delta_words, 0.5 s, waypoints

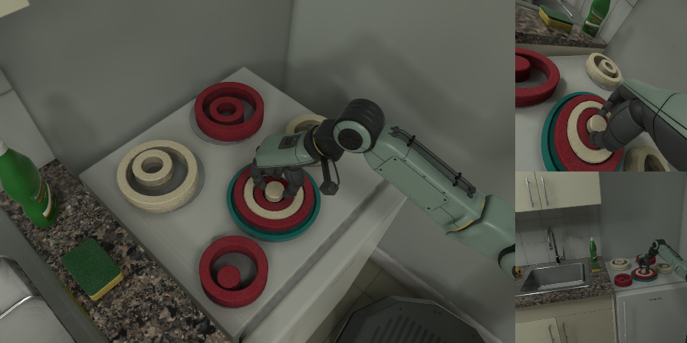R 59 707 465, 0 100 0, -93 0 37, 21, tips 20 27 149, 20 83 150, 8 52 82, -14 49 73. Base. Camera 1614, 3 81 58, 100 -3 0

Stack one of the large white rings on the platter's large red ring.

R down 2 tipaway 0 open 10t500493500i499509500m500500503r500500503 B500500500
